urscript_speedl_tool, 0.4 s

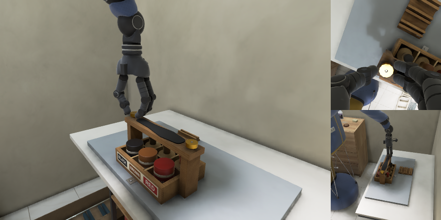R -99 197 589, 0 100 0, 89 0 -46, 31, tips 0 -28 177, 15 26 178, -15 26 178. Base. Camera 376, 1 31 95, 100 -3 0

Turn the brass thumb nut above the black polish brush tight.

speedl(in_tool([-0.002, 0.003, 0.006, 0.00, 0.00, -0.77]), a=5)
rq_move(203)
set_thumb([0.000, 0.000, 0.000])
set_index([0.000, 0.000, 0.000])
set_middle([0.000, 0.000, 0.000])
set_base([0.000, 0.000, 0.000])
